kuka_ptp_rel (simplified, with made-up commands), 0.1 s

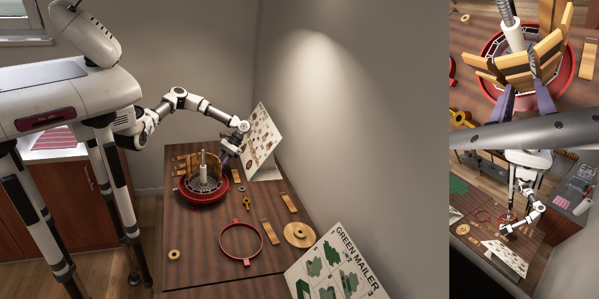R joints -34 95 107 96 48 96 122, 597 -115 910, -70 -1 -71, -2 100 0, 32. Torso joints 671. Base. Camera -54 -949 1730, 52 64 -57, 78 -63 2

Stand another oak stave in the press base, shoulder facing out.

PTP_REL {A1 0.16, A2 0.02, A3 -0.08, A4 -0.49, A5 -0.06, A6 0.29, A7 0.19}
GRIP(47.1)
